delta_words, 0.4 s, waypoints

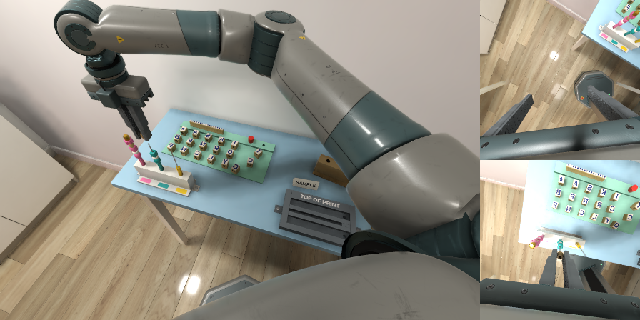R -265 399 390, 0 100 0, 98 0 -22, 14. L -554 253 114, 0 100 0, 94 0 35, 128. Base. Camera 642, 0 80 60, 100 0 0

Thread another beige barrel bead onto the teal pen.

R right 1 down 23 near 1 close 4 L right 0 B500500500
